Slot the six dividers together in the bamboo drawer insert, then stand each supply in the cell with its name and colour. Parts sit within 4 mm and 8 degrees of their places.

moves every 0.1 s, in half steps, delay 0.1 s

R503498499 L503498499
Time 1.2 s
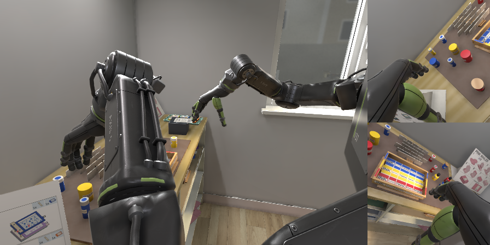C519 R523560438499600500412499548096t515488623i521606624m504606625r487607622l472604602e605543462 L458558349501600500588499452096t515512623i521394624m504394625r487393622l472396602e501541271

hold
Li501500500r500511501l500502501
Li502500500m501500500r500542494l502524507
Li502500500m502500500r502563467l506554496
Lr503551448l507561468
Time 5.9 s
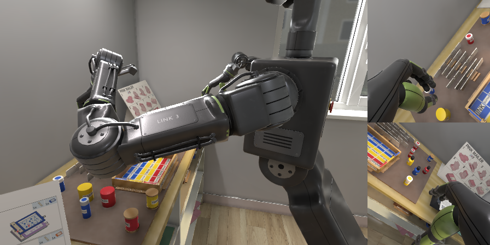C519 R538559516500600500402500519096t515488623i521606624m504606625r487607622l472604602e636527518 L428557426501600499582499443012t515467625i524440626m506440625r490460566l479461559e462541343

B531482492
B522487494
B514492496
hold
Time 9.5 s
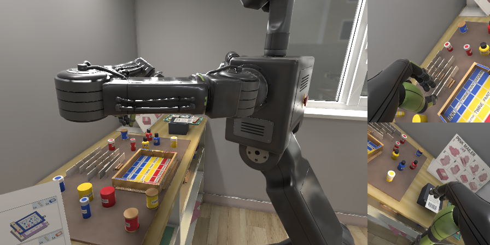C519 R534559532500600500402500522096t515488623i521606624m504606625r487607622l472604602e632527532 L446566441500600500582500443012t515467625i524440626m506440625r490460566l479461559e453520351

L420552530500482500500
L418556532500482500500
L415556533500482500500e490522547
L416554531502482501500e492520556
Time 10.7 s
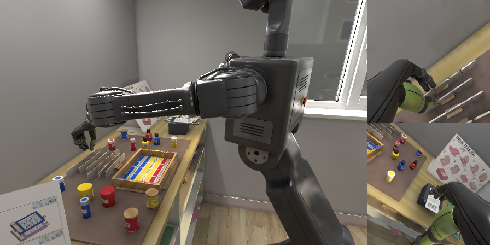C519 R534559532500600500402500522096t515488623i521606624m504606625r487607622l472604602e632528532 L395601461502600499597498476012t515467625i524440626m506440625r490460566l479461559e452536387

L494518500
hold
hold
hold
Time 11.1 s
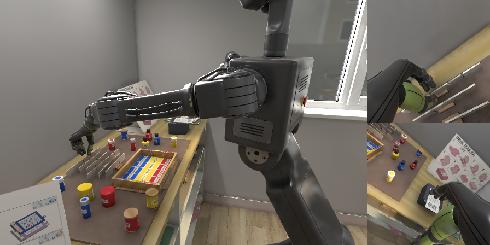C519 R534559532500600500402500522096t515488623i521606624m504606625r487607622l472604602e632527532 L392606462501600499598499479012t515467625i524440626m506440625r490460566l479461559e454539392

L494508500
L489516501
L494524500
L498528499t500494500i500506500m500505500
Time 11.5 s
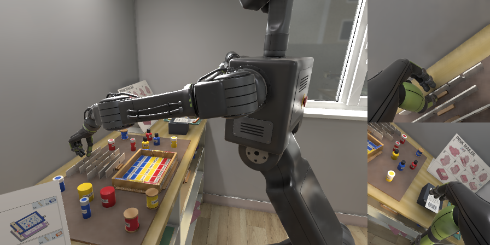C519 R534559532500600500402500522096t515488623i521606624m504606625r487607622l472604602e632528532 L391610462501600499598499479012t515467625i524440626m506440625r490460566l479461559e455541394

L501524498502500501500
L501514496t500494500i500507499m500505500
L501504498t500495500i500506499m500505500
L501504498t500499500i500502500m500503500
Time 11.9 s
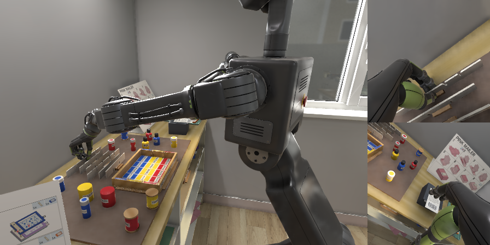C519 R534559532500600500402500522096t515488623i521606624m504606625r487607622l472604602e632528532 L390613462500600500598500479000t515461625i524446626m507446625r490460566l479461559e456543395

Lt501492497i499504498m499502498r500500499
Lt502484493i498507496m499505496r500500497l500500498
Lt502479491i497509496m499507496
Lt502481492i497510496r500500497l501500497
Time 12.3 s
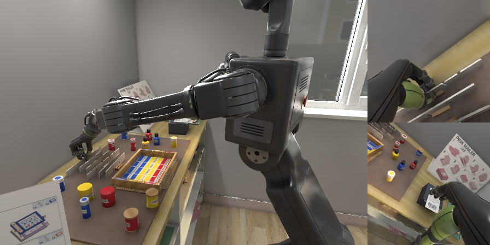C519 R534559532500600500402500522096t515488623i521606624m504606625r487607622l472604602e632528532 L390614463500600500598500479000t515459624i524447625m506446624r490460564l479461558e456544396

L503498497m500508496r500500497
L503484497l501499498e496486499
L501466496r500500497l500500498
L503442497500504500500
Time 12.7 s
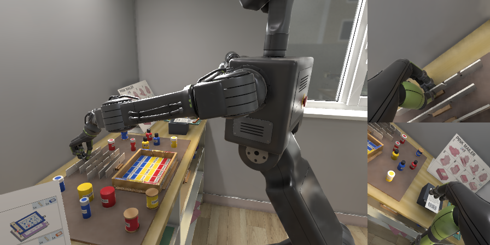C519 R534559532500600500402500522096t515488623i521606624m504606625r487607622l472604602e632527532 L390611463500600500598500479000t515459624i523447625m507446624r490460561l479460555e455541394

L513430494500512500500r500499497l500500498
L527438490500530500500
L542456487502548501500
L554476484502562501500r500499498l500499498e489484425
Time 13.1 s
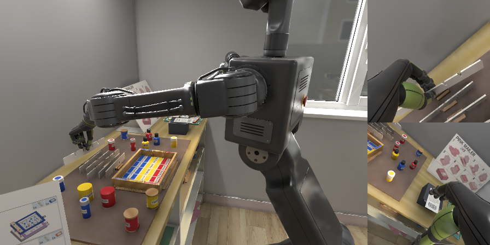C519 R535559532500600500402500522096t515488623i521606624m504606625r487607622l472604602e632527532 L396599461500600500591500459000t515459624i523447625m507446624r490459558l479460553e451535383

L558488484502568501500
L562496485502570501500
L562498485502572501500r500499499l500499499
L563496483502572501500
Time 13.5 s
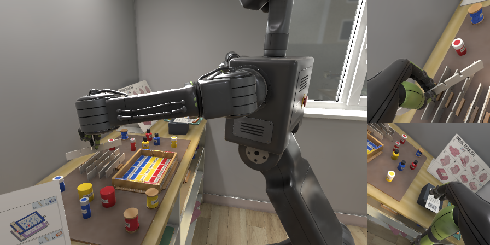C519 R534559532500600500402500522096t515488623i521606624m504606625r487607622l472604602e632527532 L407598459500600501564501423000t515459624i523447625m507446624r490459557l478459551e451534371

L563498483502572501500
L563498483502572501500
L562498485503572499500
L562498485503572499500
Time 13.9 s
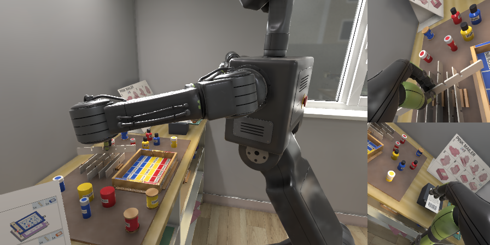C519 R534559532500600500402500522096t515488623i521606624m504606625r487607622l472604602e632527532 L422597455500600503509503400000t515459624i523447625m507446624r490458556l478459551e452537362

L563500483501572498500e504516501
L563498483501572498500e501510511
L562498485501572498500e500510519
L564500485501572498500e500514525
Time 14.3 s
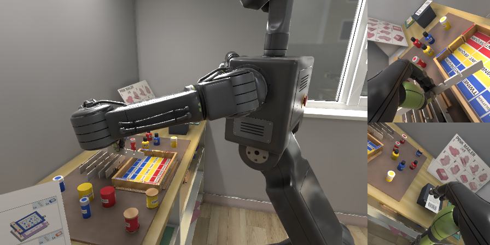C519 R534559532500600500402500522096t515488623i521606624m504606625r487607622l472604602e632527532 L436597452502600503457504410000t515459624i523447625m507446624r490458556l478459551e453539363

L564498485501570498500e499512527
L562500485501570498500e497506533
L562498485501572498500e498504537
L562496485501572498500e499506540
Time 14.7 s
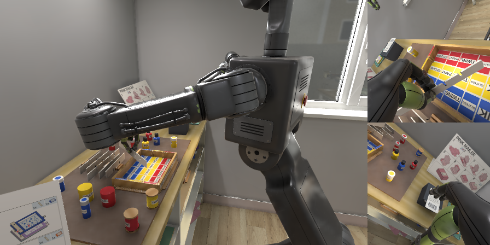C519 R534559532500600500402500522096t515488623i521606624m504606625r487607622l472604602e632527532 L449597449504600503417505444000t515459624i523447625m507446624r490458556l478459551e452541369

L564498485501572498500e499504542
L562498485501570498500e498500544
L560498484501568498500
L555504487501562498500
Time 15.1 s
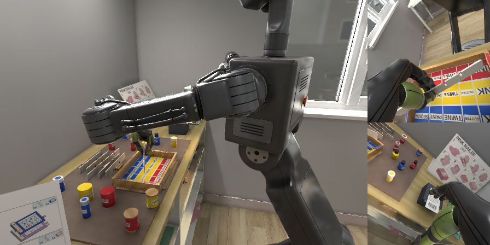C519 R534559532500600500402500522096t515488623i521606624m504606625r487607622l472604602e632527532 L463597446506600501400507494000t515459624i523447625m507446624r490458556l478459551e452541377

L548514489498554499500
L530522493498534499500
L512526496500514500500
L504518495
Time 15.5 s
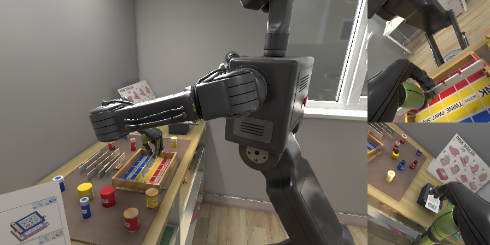C519 R534559532500600500402500522096t515488623i521606624m504606625r487607622l472604602e632527532 L469600445507600499402507520000t515459624i523447625m507446624r490458556l478459551e453543382

L501506496500500500500
hold
hold
hold
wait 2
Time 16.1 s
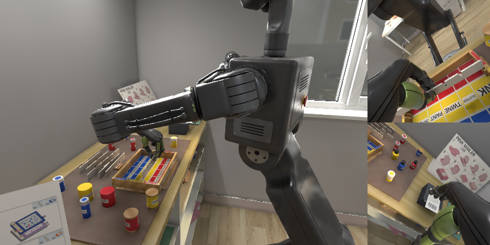C519 R534559532500600500402500522096t515488623i521606624m504606625r487607622l472604602e632527532 L470602444507600499402507521000t515459624i523447625m507446624r490458556l478459551e453545382

hold
L499498497
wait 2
L501498498
L501498498502500501500
L501500496505498504500
L502502494505498504500
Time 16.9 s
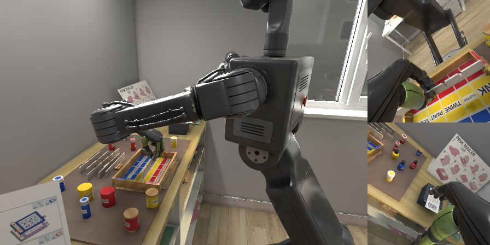C519 R534559532500600500402500522096t515488623i521606624m504606625r487607622l472604602e632527532 L469602445506600500402506521000t515459624i523447625m507446624r490458556l478459551e453544381

L502506494
L501510498
L501510498
L499510496
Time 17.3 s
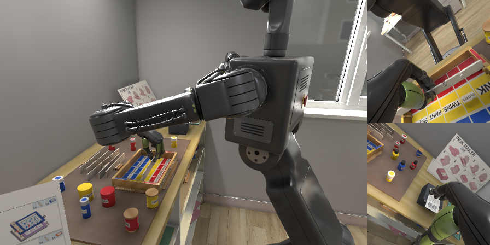C519 R534559532500600500402500522096t515488623i521606624m504606625r487607622l472604602e632527532 L470604444505600501402505520000t515459624i523447625m507446624r490458556l478459551e453545381

L500510494
L501510496
L501510496
L501510498e500498506
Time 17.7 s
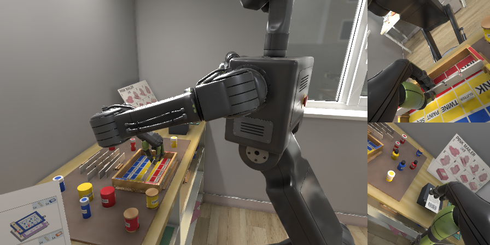C519 R534559532500600500402500522096t515488623i521606624m504606625r487607622l472604602e632527532 L470607444505600501402505520000t515459624i523447625m507446624r490458556l478459551e454547381

L501510498497500501500
L500508500
L502510501497500501500
L503510499497500501500
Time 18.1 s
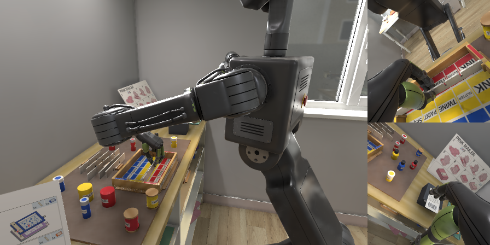C519 R534559532500600500402500522096t515488623i521606624m504606625r487607622l472604602e632527532 L470609444504600499402504520000t515459624i523447625m507446624r490458556l478459551e454547382

L501510498497500501500
L500508500497500501500
L501508498
L501510498498500499500
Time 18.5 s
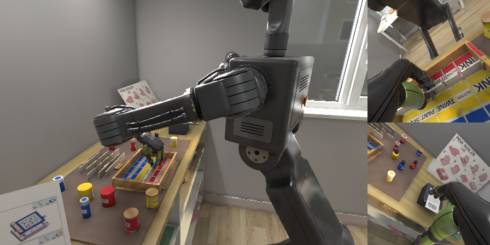C519 R534559532500600500402500522096t515488623i521606624m504606625r487607622l472604602e632527532 L470612444504600497402504520000t515459624i523447625m507446624r490458556l478459551e455548384

L501506498498500499500
hold
hold
Lt502487495i499507497m499506497r500499500
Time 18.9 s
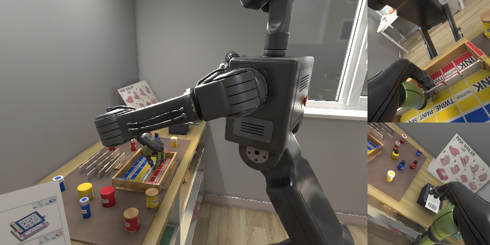C519 R534559532500600500402500522096t515488623i521606624m504606625r487607622l472604602e632527532 L470612444504600496402505520000t515459624i523447625m507446624r490458556l478459551e455548384

Lt501495498i500503499m499502499
L501498498t500501500i500499500m500499500r500501500
Lt500503500i500497500m501497500r500501500
Lt500505500i500495500m501495500
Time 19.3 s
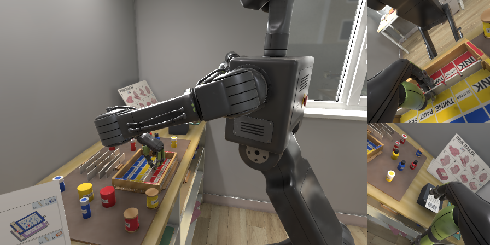C519 R534559532500600500402500522096t515488623i521606624m504606625r487607622l472604602e632527532 L470612444504600496402505520002t515461624i523445625m507445625r490458556l478459551e455548384

Li500496500
Li500496500r500501502l500501501
Lm499499500r500503503l501502505
Lt500501500r500501506l501502505
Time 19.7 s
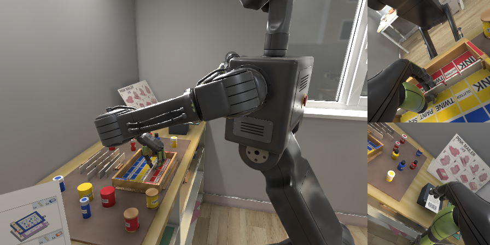C519 R534559532500600500402500522096t515488623i521606624m504606625r487607622l472604602e632527532 L470612445504600496402505520010t515465624i523440625m507441625r491460558l478460552e455548384

Lm499499500l501502504
L501492498r500500503l500500504
L499480497m500499501r500500502
L497466497500496500500r499500504l500500503
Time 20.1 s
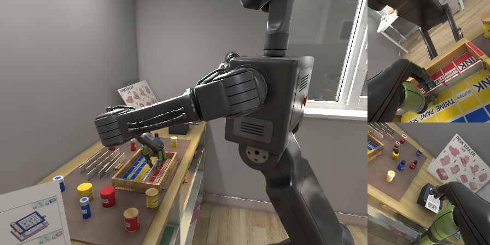C519 R534559532500600500402500522096t515488623i521606624m504606625r487607622l472604602e632527532 L470611445504600496402505520011t515466624i524440625m506440625r491460563l479461557e455548384

L490454499500484500500t500496499i500502499m500502499r499500503l501500501
L480452502500468500500t500499500i500502500m500502500l501500501
L470466503500448500500t501494499i500503500m500503499l500500499e492484461
L460482506503434499500t501489496i499505498m500506498r500500497l500500498e494490454
